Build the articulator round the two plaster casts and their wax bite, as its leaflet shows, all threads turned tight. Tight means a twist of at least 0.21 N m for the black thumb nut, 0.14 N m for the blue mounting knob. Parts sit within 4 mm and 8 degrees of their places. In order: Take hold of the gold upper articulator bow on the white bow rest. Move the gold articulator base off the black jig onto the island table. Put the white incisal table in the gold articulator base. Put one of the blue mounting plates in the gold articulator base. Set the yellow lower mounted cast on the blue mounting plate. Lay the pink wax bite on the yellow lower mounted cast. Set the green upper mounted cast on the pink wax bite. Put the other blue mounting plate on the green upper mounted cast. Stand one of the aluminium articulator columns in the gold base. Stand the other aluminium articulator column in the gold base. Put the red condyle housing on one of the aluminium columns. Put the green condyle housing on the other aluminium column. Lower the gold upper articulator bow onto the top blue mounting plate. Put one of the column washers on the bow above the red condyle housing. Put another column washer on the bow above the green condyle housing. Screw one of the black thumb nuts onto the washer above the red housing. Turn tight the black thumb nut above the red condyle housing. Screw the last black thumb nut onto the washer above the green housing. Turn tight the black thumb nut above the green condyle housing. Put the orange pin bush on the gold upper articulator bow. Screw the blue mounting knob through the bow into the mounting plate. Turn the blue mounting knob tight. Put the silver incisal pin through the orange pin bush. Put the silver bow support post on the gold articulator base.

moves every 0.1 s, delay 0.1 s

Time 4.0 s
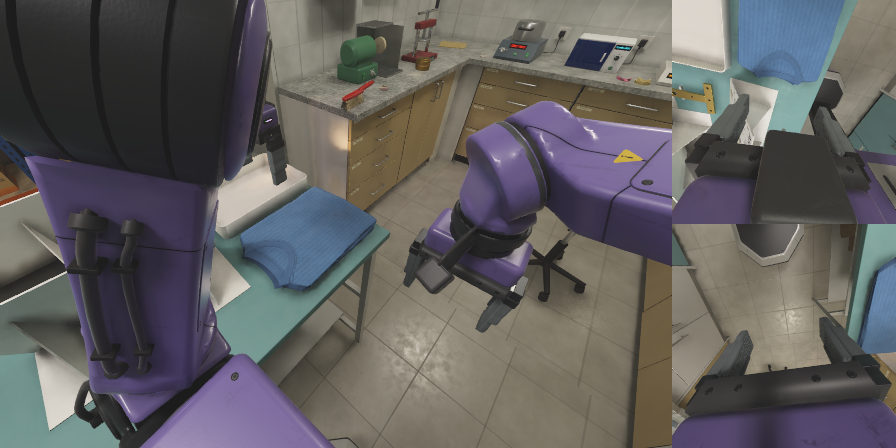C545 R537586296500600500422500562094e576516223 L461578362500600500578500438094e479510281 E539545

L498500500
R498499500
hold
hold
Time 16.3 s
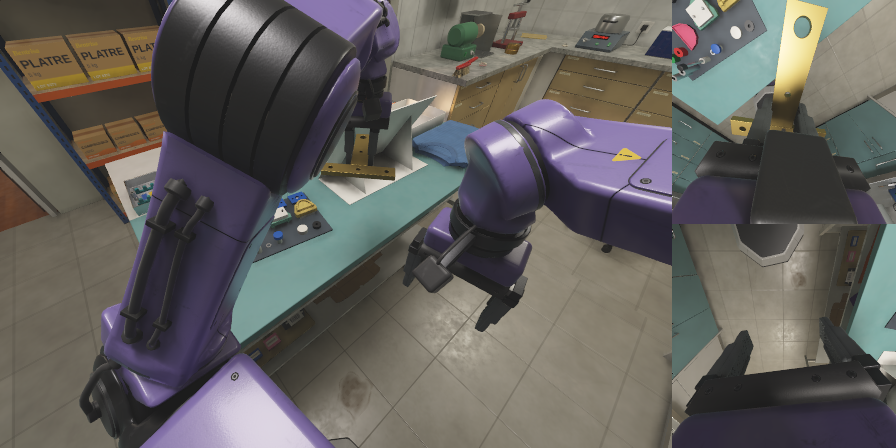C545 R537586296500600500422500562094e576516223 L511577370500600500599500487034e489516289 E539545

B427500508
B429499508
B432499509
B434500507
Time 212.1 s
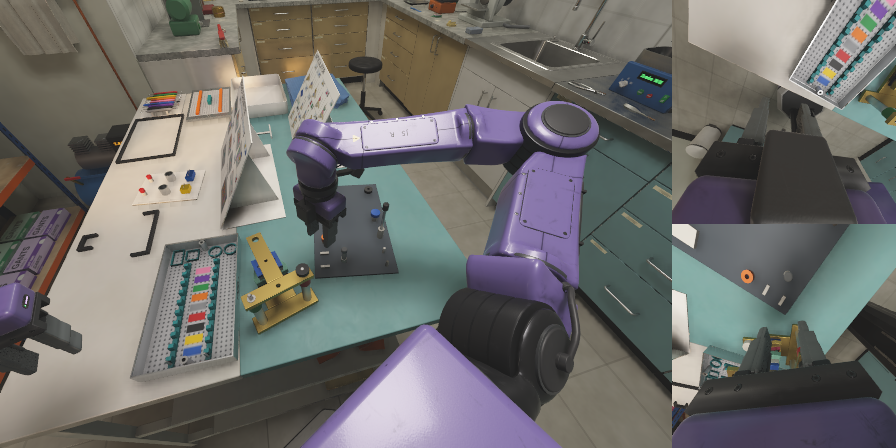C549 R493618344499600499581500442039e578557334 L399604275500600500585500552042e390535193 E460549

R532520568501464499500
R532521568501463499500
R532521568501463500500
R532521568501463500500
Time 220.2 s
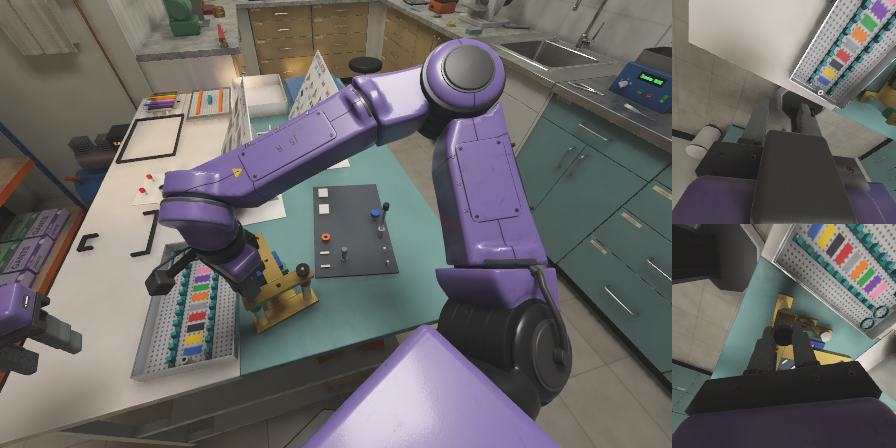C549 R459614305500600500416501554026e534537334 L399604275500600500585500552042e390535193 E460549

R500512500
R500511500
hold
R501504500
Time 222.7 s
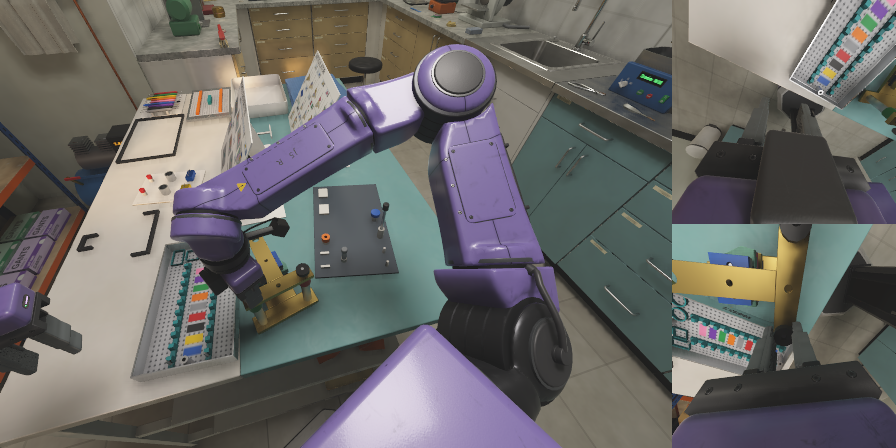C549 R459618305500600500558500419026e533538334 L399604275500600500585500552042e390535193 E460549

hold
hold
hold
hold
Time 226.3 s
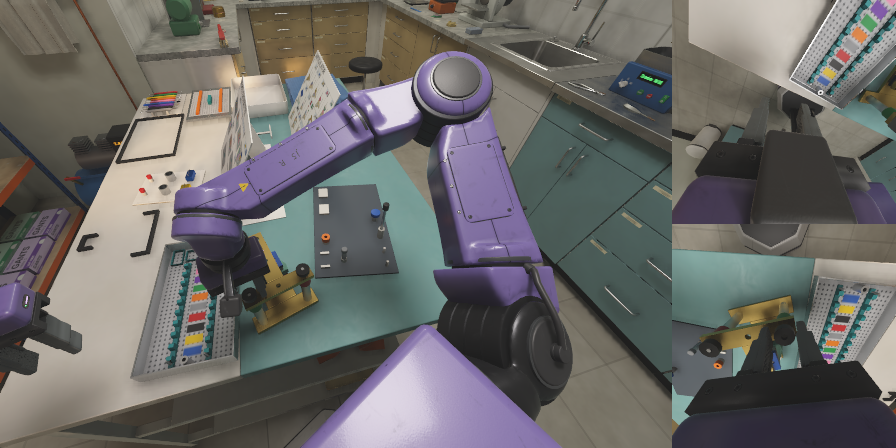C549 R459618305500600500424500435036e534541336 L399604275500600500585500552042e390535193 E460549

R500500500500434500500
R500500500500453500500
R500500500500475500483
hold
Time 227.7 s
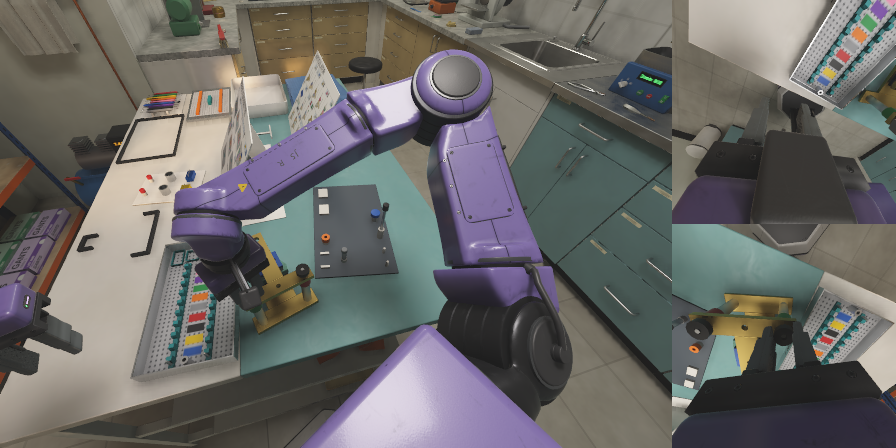C549 R459619305500600500417500445027e534540335 L399604275500600500585500552042e390535193 E460549

R500500500500573500500
R500500500500573500500
R500500500500573500500
R500500500500573500500
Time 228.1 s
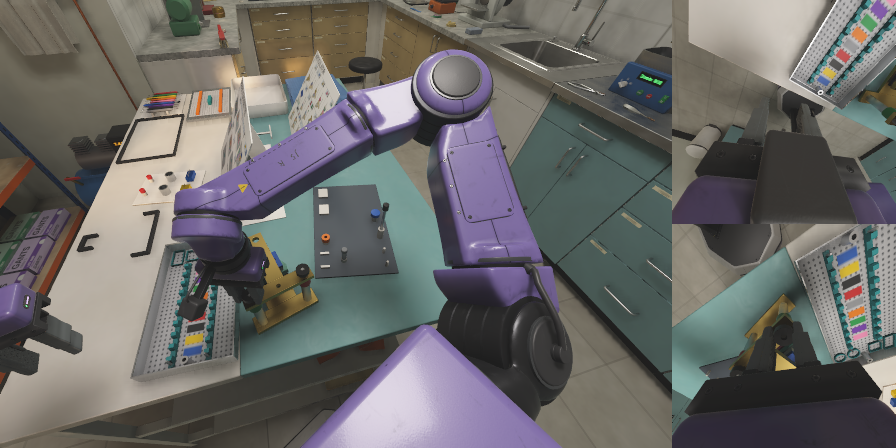C549 R459619305500600500404500527027e533540335 L399604275500600500585500552042e390535193 E460549

R500500500500573500500
R500500500500573500500
R500500500500573500500
R500500500500573500500
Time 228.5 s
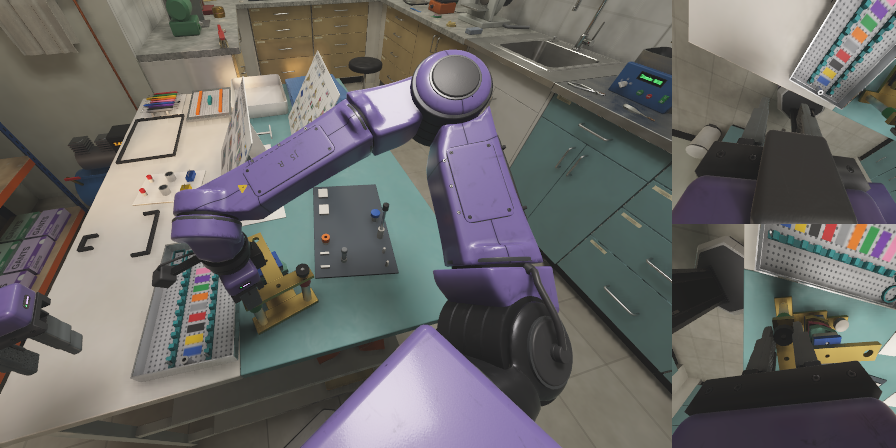C549 R459619305500600500458500591027e533540335 L399604275500600500585500552042e390535193 E460549

R500500500500573500500e500497498
R500500500500573500500
R500500500500573500500
R500500500500573500500
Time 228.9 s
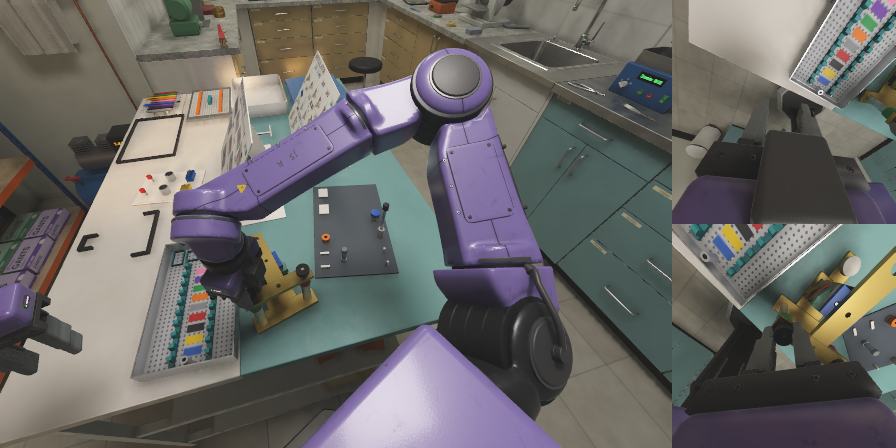C549 R459619305500600500541500591027e533539335 L399604275500600500585500552042e390535193 E460549

R500500501500573500500
R500500501500573500500
R500500501500573500500
R500500501500573501500
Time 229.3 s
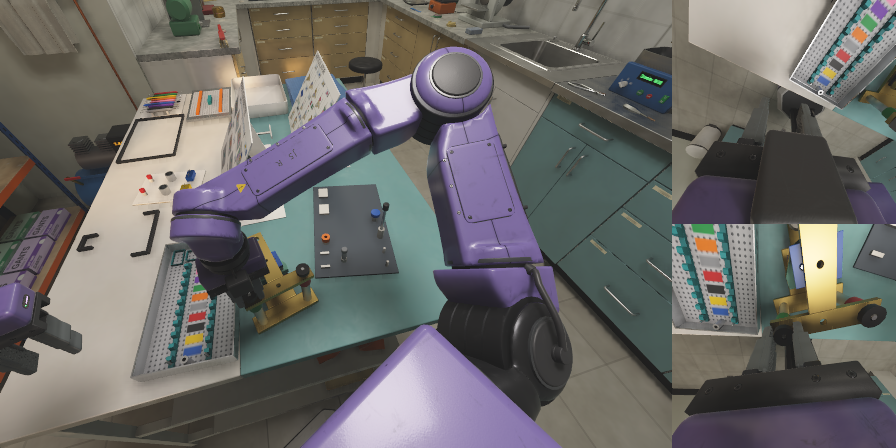C549 R459619305500600500596500528027e533539335 L399604275500600500585500552042e390535193 E460549

R500500501500573501500
R500500501500573500500
R500500500500573500500e499496497
R500500500500570500500
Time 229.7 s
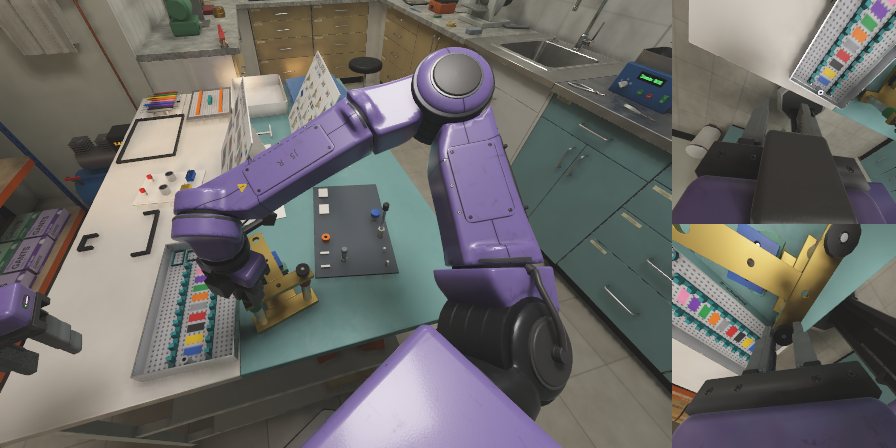C549 R459619305500600500584500446027e533539335 L399604275500600500585500552042e390535193 E460549

R500500500500556500500
R500500500500539500500
R500500500500521500500
hold
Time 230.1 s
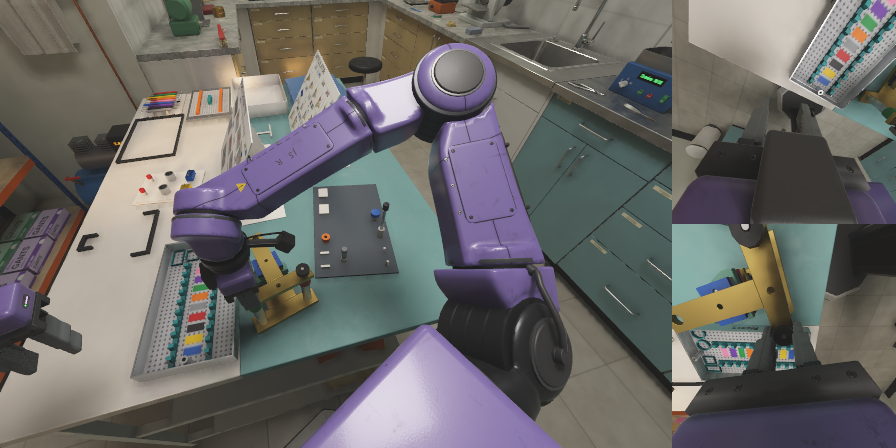C549 R459619305500600500536500407027e533538334 L399604275500600500585500552042e390535193 E460549

hold
hold
R500500500500500500510
R500500500500500500509
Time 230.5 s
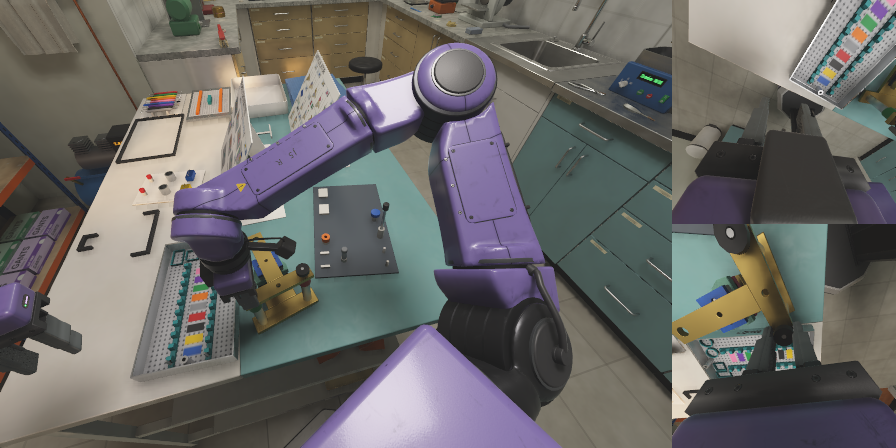C549 R459619305500600500532500405027e533538334 L399604275500600500585500552042e390535193 E460549

hold
hold
R500500500500496500500
R500500500500477500500
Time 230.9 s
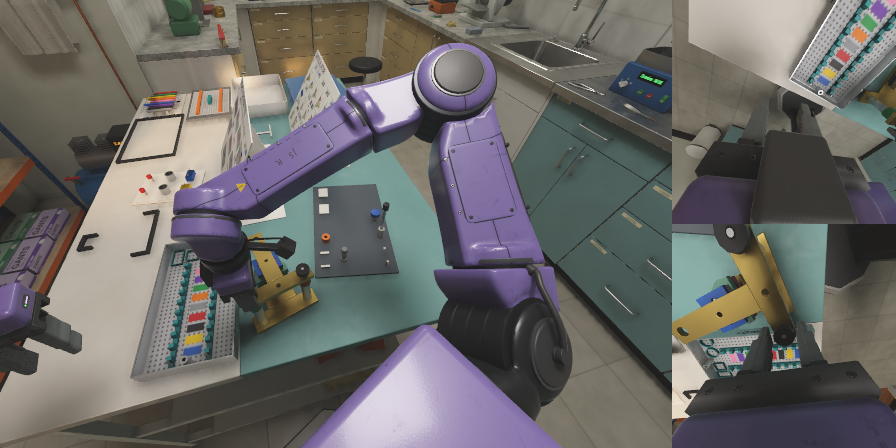C549 R459619305500600500532500405036e533538334 L399604275500600500585500552042e390535193 E460549

R500500500500456500500
R500500500500439500500
R500500500500433500500
R500500500500431500500
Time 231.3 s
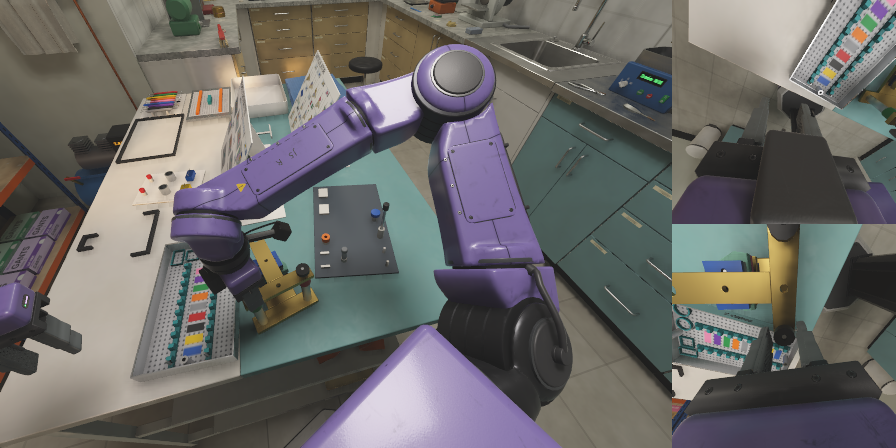C549 R459619305500600500580500440036e533539334 L399604275500600500585500552042e390535193 E460549

R500499500500431500500
R500499500500431500500
R500500500500431500500
R501500500500430500500
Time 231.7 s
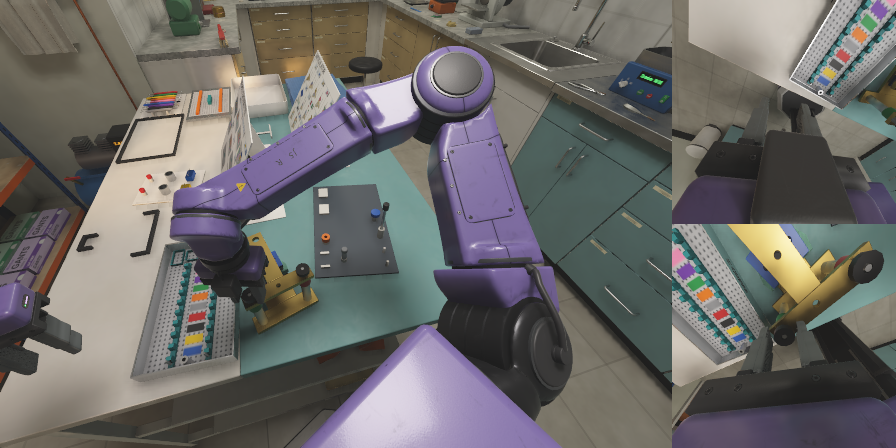C549 R459619305500600500599500517036e533539335 L399604275500600500585500552042e390535193 E460549

R501500500500430500500
R501500500500431500500
R500500500500431500500
R500500500500431500500
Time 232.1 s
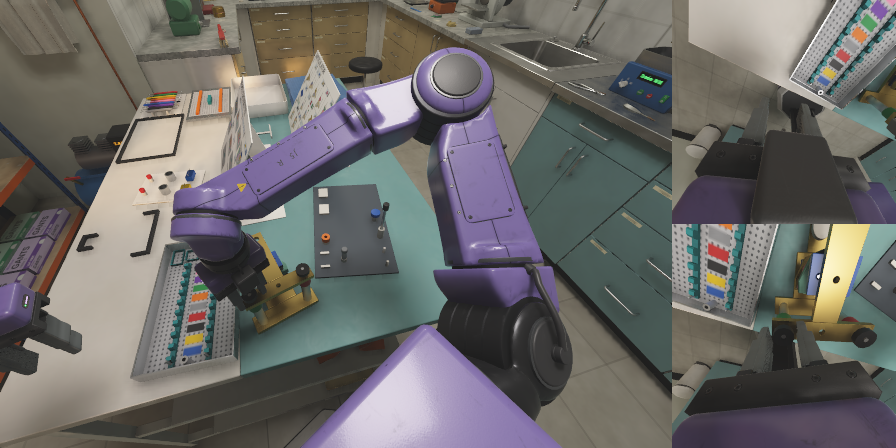C549 R459619305500600500555500584036e533539335 L399604275500600500585500552042e390535193 E460549

R500500500500431500500
R500500500500431500500
R500500500500431500500
R500500500500430500500
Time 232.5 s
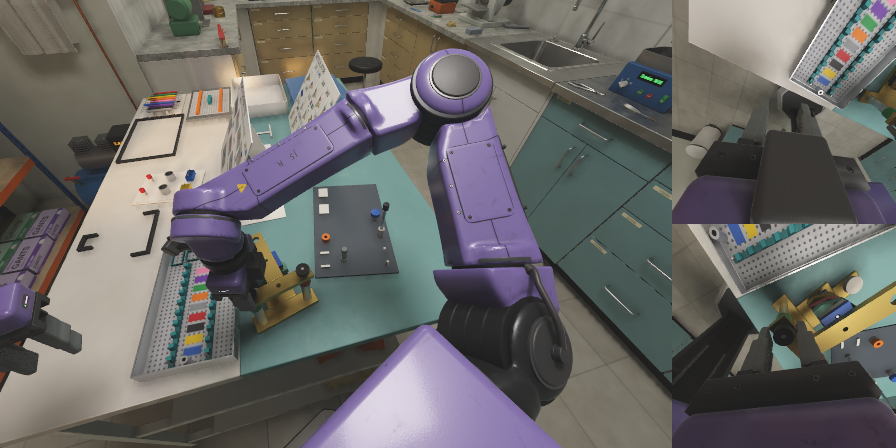C549 R459619305500600500476500597036e533540335 L399604275500600500585500552042e390535193 E460549

R500500500500430500500
R500500500499431500500
R500500500499431500500
R500500500500431500500
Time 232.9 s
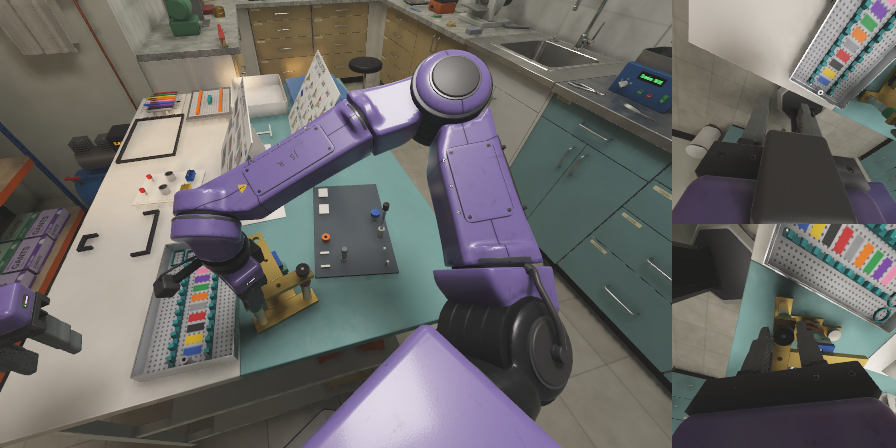C549 R459619305500600500413500549036e533540335 L399604275500600500585500552042e390535193 E460549

R500500500500431500500
R500499500500431500500
R500499500500431500500
R500500500500431500500
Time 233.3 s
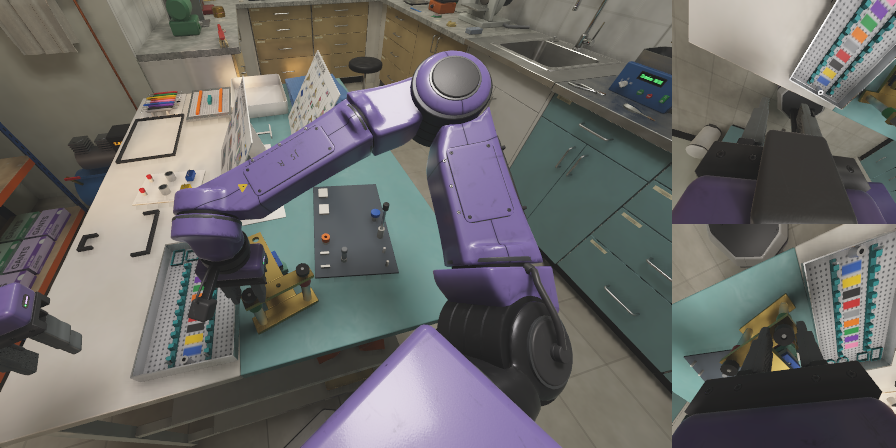C549 R459619305500600500405500470036e534540335 L399604275500600500585500552042e390535193 E460549

R500500500500431500500
R500500499500431500500
R500500499500434500500
R500500500500453500500
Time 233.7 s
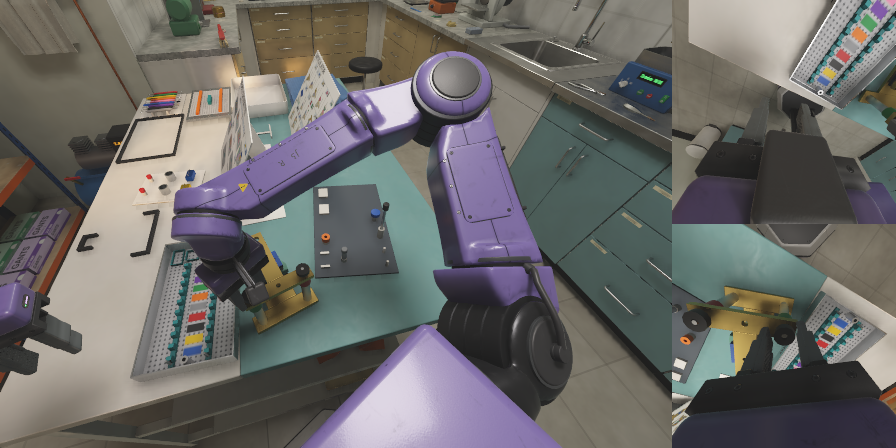C549 R459619305500600500456500410036e534541336 L399604275500600500585500552042e390535193 E460549

R500500500500475500500
hold
hold
hold
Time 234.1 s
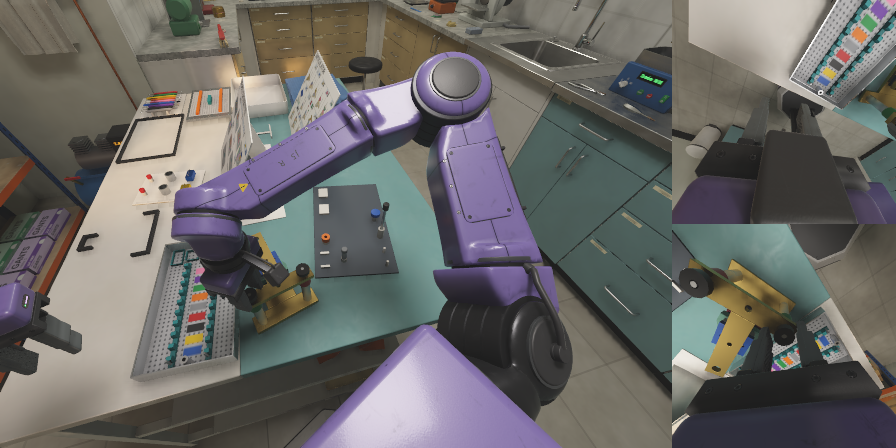C549 R459619305500600500477500403036e534541336 L399604275500600500585500552042e390535193 E460549

R500500500500500500483
hold
hold
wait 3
R500500500500524500500
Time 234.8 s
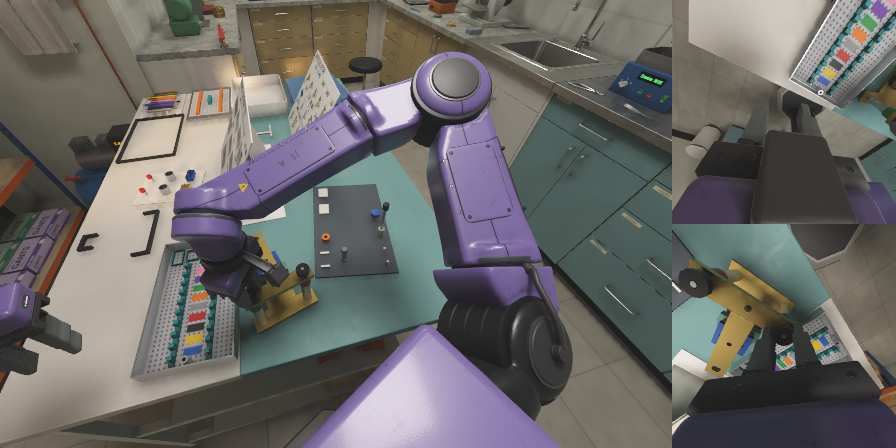C549 R459619305500600500477500403027e534541336 L399604275500600500585500552042e390535193 E460549

R500500500500548500500
R500500500500567500500e499496498
R500500500500572500500
R500500500500573500500
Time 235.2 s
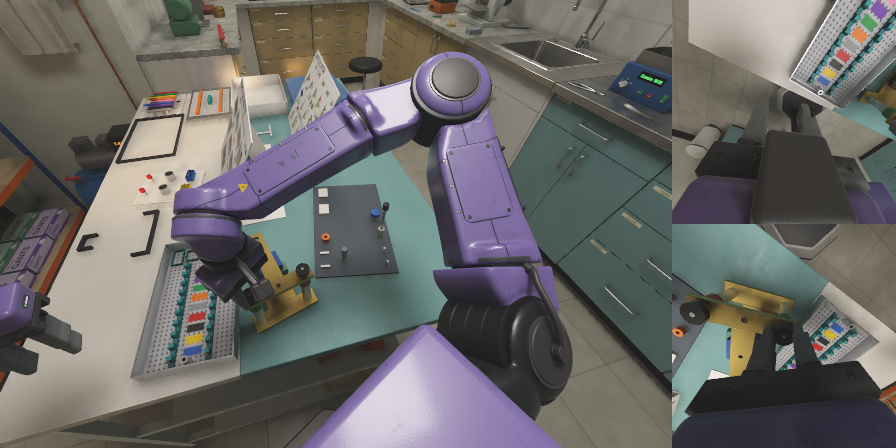C549 R459619305500600500430500428027e533540335 L399604275500600500585500552042e390535193 E460549

R500500500500573500500
R500500500500573500500
R500500500500573500500
R500500500500573500500
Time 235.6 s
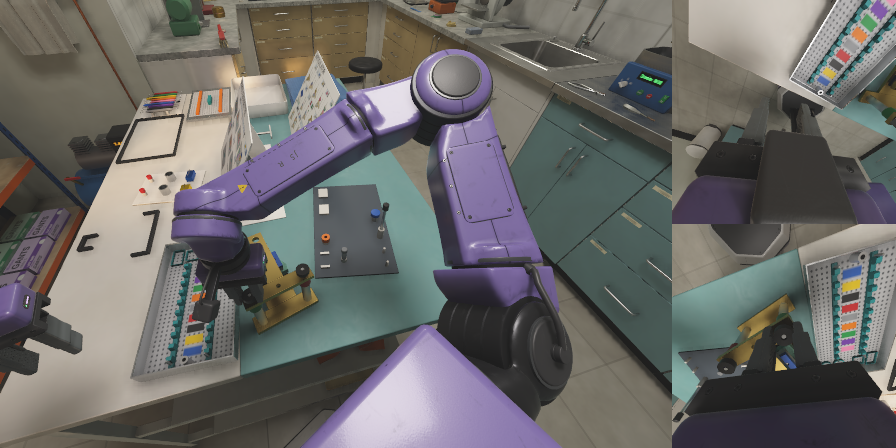C549 R459619305500600500400500506027e533540335 L399604275500600500585500552042e390535193 E460549

R500500500500573500500
R500500500500573500500
R500500500500573500500
R500500500500573500500
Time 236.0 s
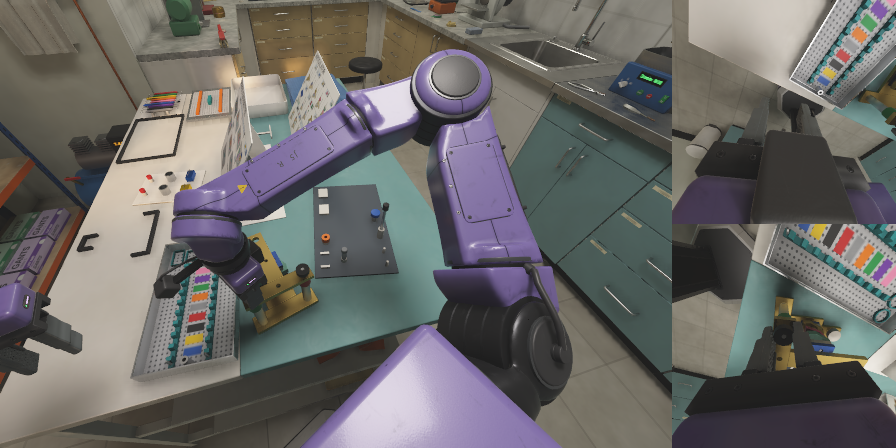C549 R459619305500600500440500580027e533540335 L399604275500600500585500552042e390535193 E460549

R500500500500573500500
R500500500500573500500
R500500500500573500500e500497498
R500500500500573500500
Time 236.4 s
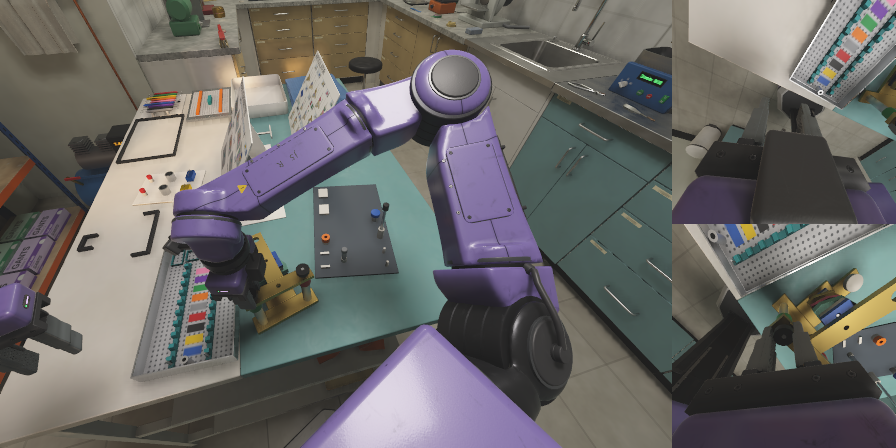C549 R459619305500600500521500598027e533540335 L399604275500600500585500552042e390535193 E460549

R500500500500573500500
R500500501500573500500
R500500501500573500500
R500500501500573500500
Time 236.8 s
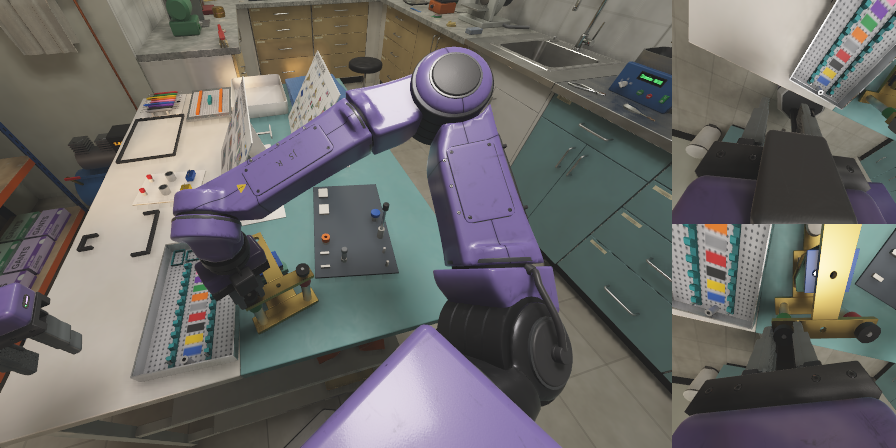C549 R459619305500600500588500548027e533539335 L399604275500600500585500552042e390535193 E460549

R500500501500573500500
R500500501500573500500
R500500501500573500500
R500500501500573500500
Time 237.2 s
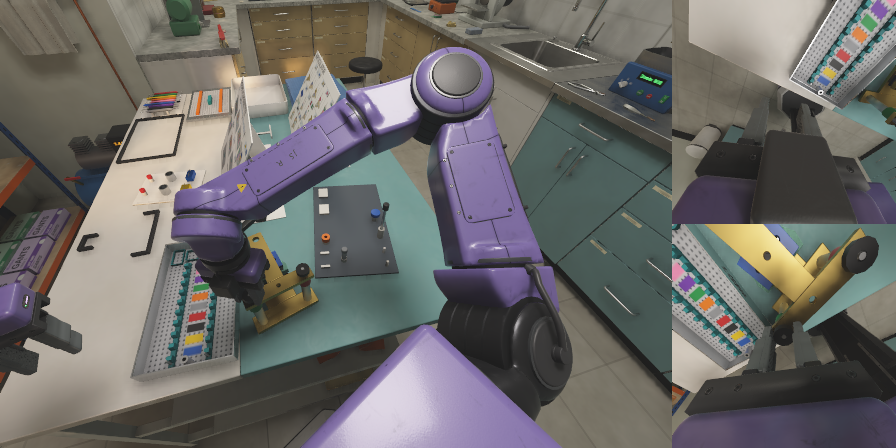C549 R459619305500600500594500465027e533539335 L399604275500600500585500552042e390535193 E460549

R500500501500570500500
R500500501500556500500
R500500501500539500500
R500500500500521500500
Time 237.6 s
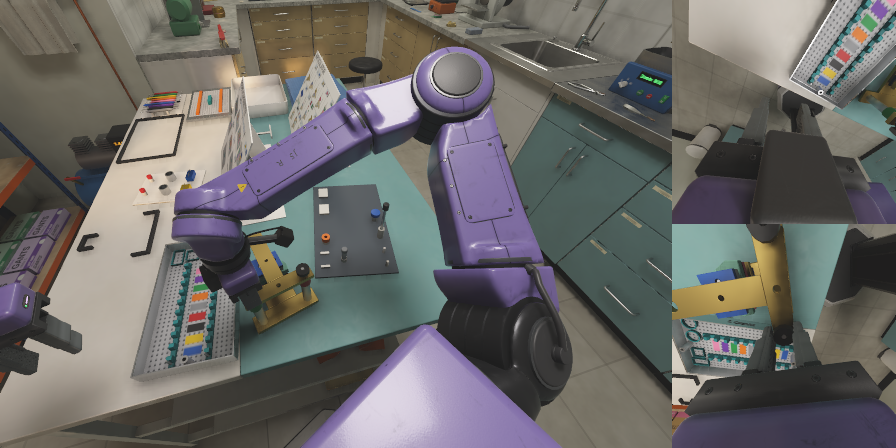C549 R459619305500600500543500410027e533539335 L399604275500600500585500552042e390535193 E460549

hold
hold
hold
hold
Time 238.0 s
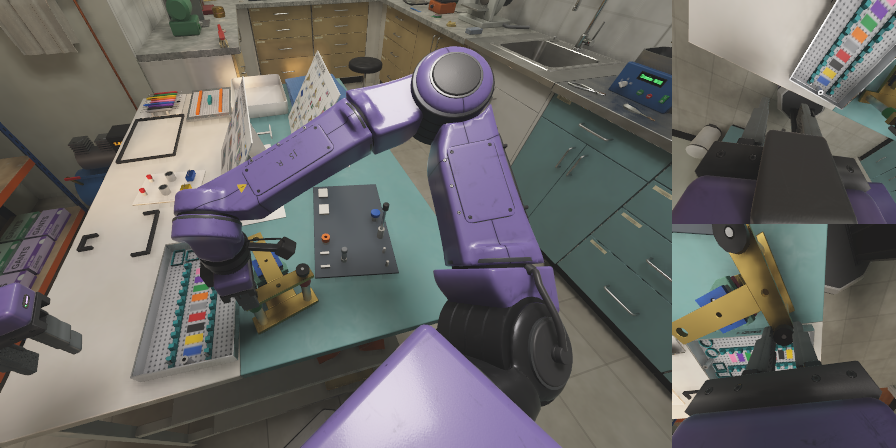C549 R459619305500600500532500405027e533539335 L399604275500600500585500552042e390535193 E460549

R500500501500500500510
R500500501500500500509
hold
hold
R501500499500488500500
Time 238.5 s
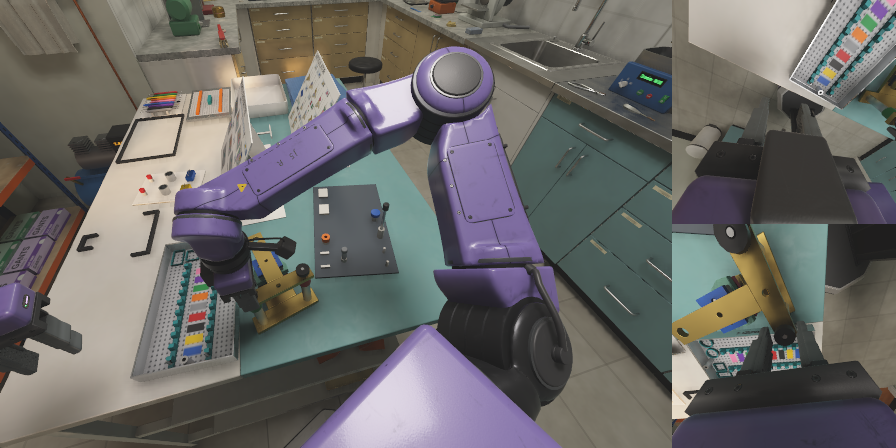C549 R459619305500600500531500405036e533539335 L399604275500600500585500552042e390535193 E460549

R501500499500466500500
R500500499500446500500
R500500500500435500500
R500500500500432500500
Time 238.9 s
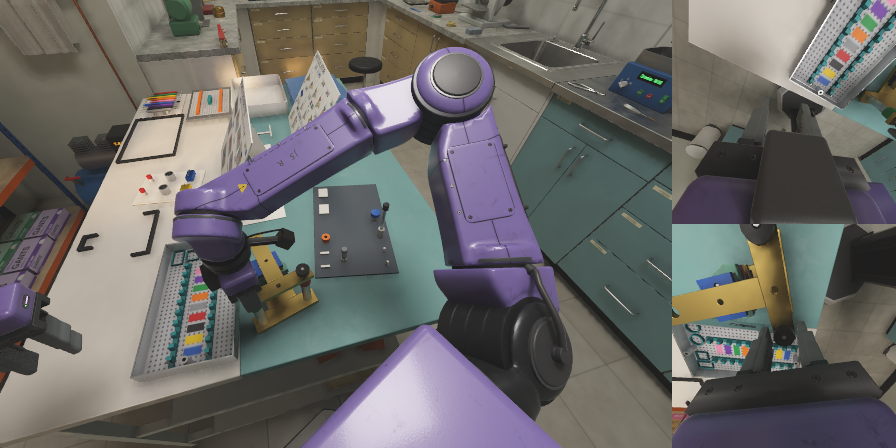C549 R459619305500600500566500425036e533539335 L399604275500600500585500552042e390535193 E460549

R500500500500431500500
R500500500500430500500
R500499500500430500500
R500499500500430500500
